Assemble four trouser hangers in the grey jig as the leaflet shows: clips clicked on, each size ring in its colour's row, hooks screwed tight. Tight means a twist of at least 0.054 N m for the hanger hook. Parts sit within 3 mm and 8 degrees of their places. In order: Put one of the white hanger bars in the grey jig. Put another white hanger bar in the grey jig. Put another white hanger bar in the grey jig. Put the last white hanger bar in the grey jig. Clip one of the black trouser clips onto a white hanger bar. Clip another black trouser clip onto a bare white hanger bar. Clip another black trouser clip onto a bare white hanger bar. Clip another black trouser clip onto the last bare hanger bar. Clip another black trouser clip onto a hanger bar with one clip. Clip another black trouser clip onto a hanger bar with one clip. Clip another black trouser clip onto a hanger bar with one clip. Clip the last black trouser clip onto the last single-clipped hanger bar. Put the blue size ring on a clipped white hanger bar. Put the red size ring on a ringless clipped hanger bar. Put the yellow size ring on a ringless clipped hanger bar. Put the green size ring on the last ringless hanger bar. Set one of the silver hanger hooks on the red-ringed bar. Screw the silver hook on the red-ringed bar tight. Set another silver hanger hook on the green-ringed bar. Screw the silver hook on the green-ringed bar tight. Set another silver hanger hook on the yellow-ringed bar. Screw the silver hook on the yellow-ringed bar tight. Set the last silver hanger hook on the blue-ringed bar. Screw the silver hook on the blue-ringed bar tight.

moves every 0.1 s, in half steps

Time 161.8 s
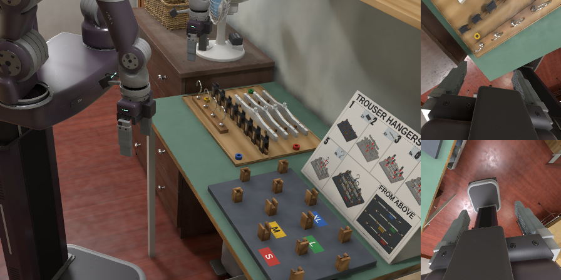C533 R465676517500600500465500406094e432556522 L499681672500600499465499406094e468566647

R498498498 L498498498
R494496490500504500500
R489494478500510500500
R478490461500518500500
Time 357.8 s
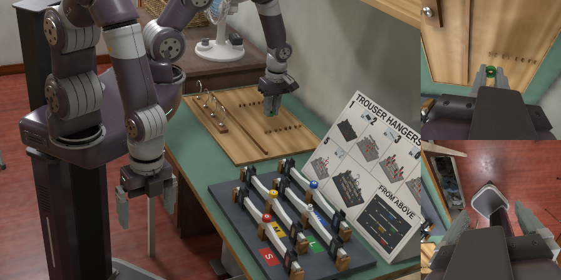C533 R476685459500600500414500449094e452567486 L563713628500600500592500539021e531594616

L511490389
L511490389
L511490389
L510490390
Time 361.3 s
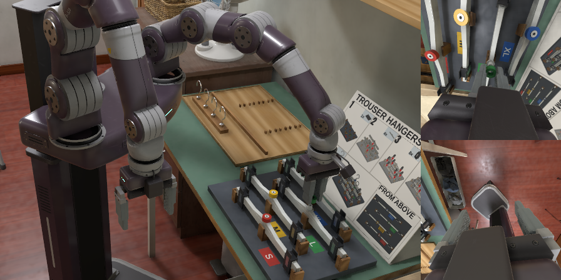C533 R476685459500600500414500449094e452567486 L575708509499600500592501539021e532611546

L499514502
L497514501
L497512501
L499512502
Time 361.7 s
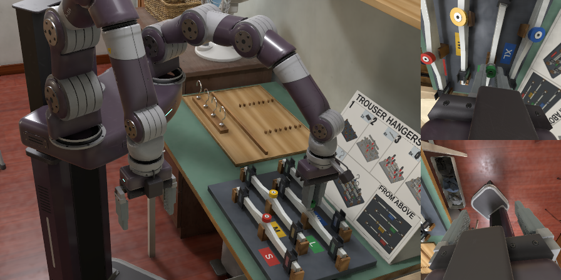C533 R476685459500600500414500449094e452567486 L575711509499600500592501539021e532613545

L499512502
L498512504
L498508504
L499504502
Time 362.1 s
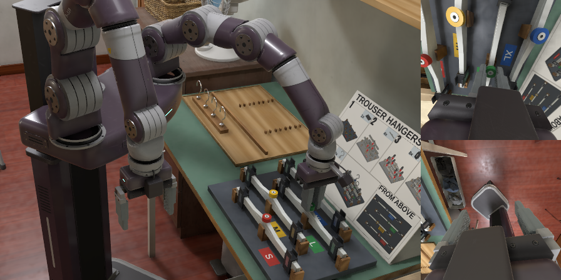C533 R476685459500600500414500449094e452567486 L575714509499600500592501539021e533615545

hold
hold
hold
L499498502499498502521
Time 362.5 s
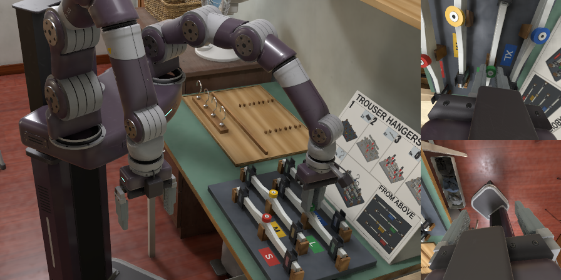C533 R476685459500600500414500449094e452567486 L575714509499600500592501539023e533615545

hold
L499498502500500500500
hold
L497488503500502500500
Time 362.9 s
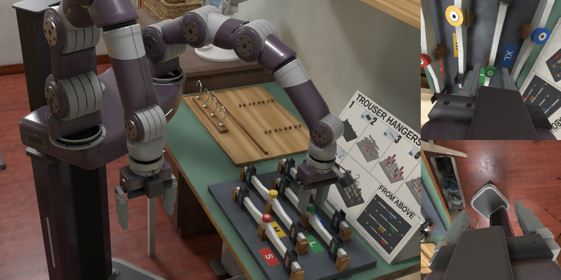C533 R476685459500600500414500449094e452567486 L575714509499600500592501539042e533615545

L495468506500504500500
L491460520500512500500
L483470538500526500500
L477484551500536500500
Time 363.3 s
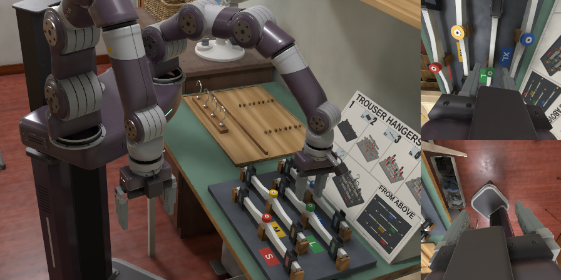C533 R476685459500600500414500449094e452567486 L573708514499600500596501527042e531608548

L474494556500540500500
L474498556500540500500
L477498555500538500500
L475498555502538501497
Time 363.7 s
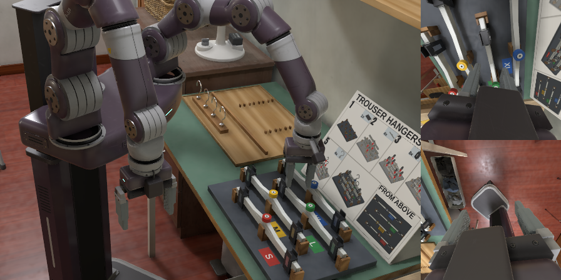C533 R476685459500600500414500449094e452567486 L568707526500600499600500498040e529600554

L475498555502540501500
L475498555502540501500
L477498555500538500500
L475498555500538500500
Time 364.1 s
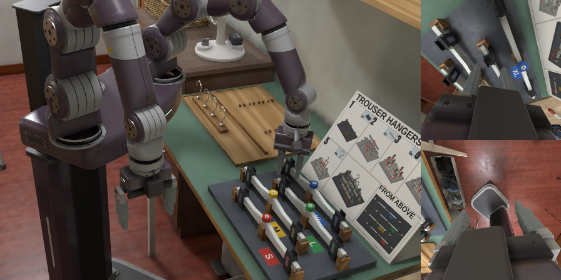C533 R476685459500600500414500449094e452567486 L563707537500600499595500469039e528594560

L474498556502540501500
L475498555502540501500
L475500555501538503500
L475498555500538500497
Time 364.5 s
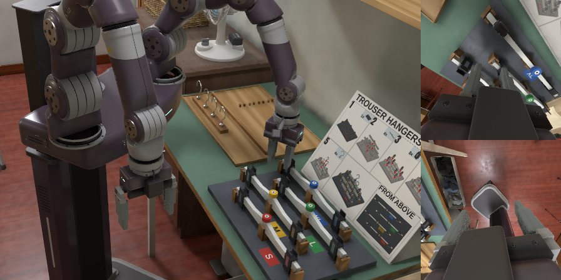C533 R476685459500600500414500449094e452567486 L559707547499600500584500446039e526590566

L475498555500538500497
L475498555502540501500
L475500555502540501500
L477500555502538501500
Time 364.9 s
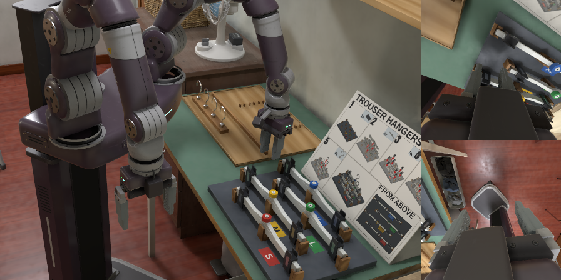C533 R476685459500600500414500449094e452567486 L553707561500600499562500421036e525587572

L477498555500538500500
L475498555500540500500
L475498555502540501500
L475498555503538499500
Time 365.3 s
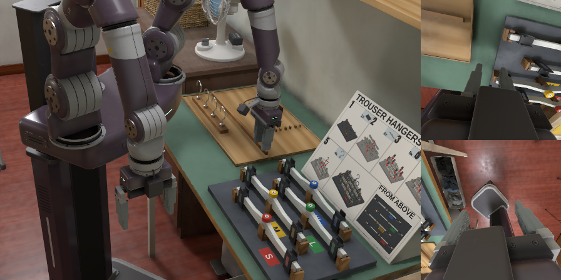C533 R476685459500600500414500449094e452567486 L548707572499600499536500407036e524585579

L475498555502538501500
L475500555500540500497
L475500555500540500500
L474498556503538499500
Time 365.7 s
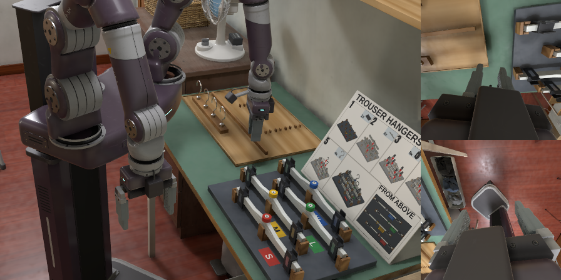C533 R476685459500600500414500449094e452567486 L544707584500600499508499400033e522583586

L474498556503538499500
L475498555502540501500
L475498555502540501500
L477498555502538501500
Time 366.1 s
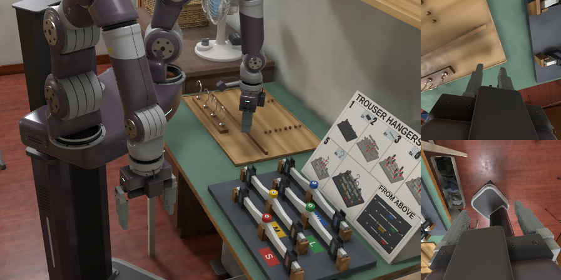C533 R476685459500600500414500449094e452567486 L539707595500600500479500402033e521582594

L477498555500538500500
L475498555500540500497
L474500556502540501497
L474500556503540499500
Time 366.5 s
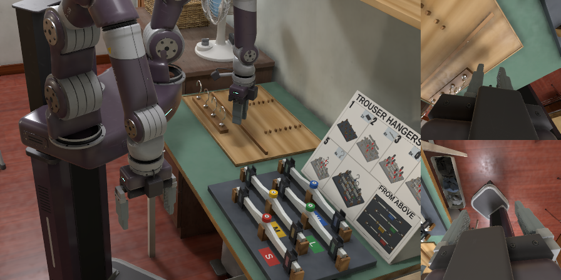C533 R476685459500600500414500449094e452567486 L534707607500600499451499413030e518581603

L475498555503538499500
L475498555502538501500
L474498556502540501500
L476498557502540501500
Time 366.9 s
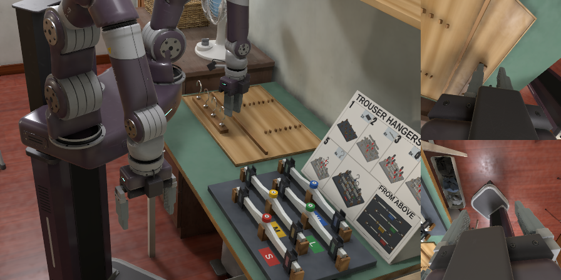C533 R476685459500600500414500449094e452567486 L529707618500600500428500430030e515581611

L476498557500538500500
L475498555500538500500
L476498553502538501500
L479498546502532501500
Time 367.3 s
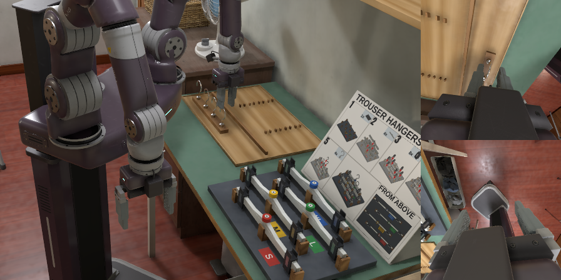C533 R476685459500600500414500449094e452567486 L524707630500600499412500453030e511581619

L485498533502522501500
L492500518503512499500
L497500507
hold
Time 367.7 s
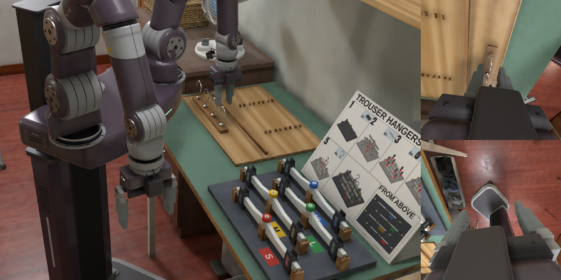C533 R476685459500600500414500449094e452567486 L523707633500600500408500460030e509582622

hold
hold
hold
L499498497
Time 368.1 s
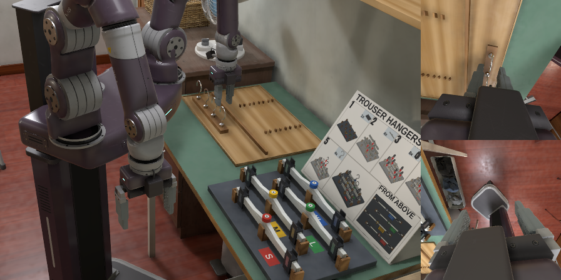C533 R476685459500600500414500449094e452567486 L523707633500600500408500460030e509581622

hold
hold
hold
L500514500499500502500
L500530500
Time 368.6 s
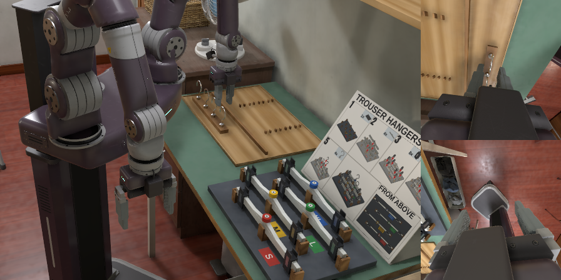C533 R476685459500600500414500449094e452567486 L523708633500600500408500460030e510582623

Re501500498 L500544500e519540517
Re502500496 L500550500e516548514
Re502500496 L498546499e511546509
Re502500496 L498536499e505536504
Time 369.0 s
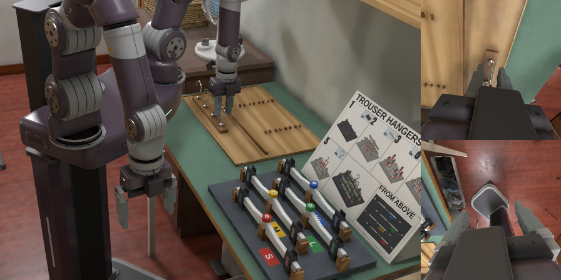C533 R476685459500600500414500449094e452567486 L523718633499600499408499460030e514592626

Re502500496 L498520499e500522500
Re502500496 L500506500e496510498
L499500502e496502498
hold
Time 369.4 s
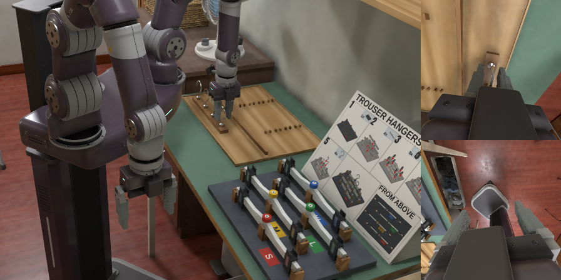C533 R476685459500600500414500449094e453567485 L523721633499600500408499460030e514595626

hold
L500498500500500500470
hold
hold
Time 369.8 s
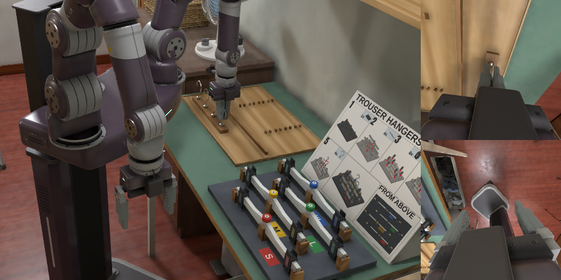C533 R476685459500600500414500449094e452567485 L523721633499600500408499460007e514595626

hold
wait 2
L498478499
L500458496
L507438475
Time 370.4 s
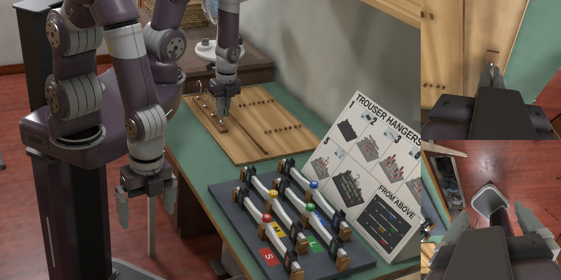C533 R476685459500600500414500449094e453567485 L523717633500600500408500460007e512591624

L516428450
L526440424
L534458406
L538474396
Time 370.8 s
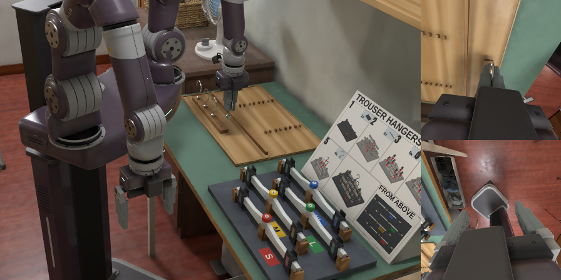C533 R476685459500600500414500449094e453567486 L528705618499600501408500460007e510581609

L537482394
L536488391
L537490389
L535490389
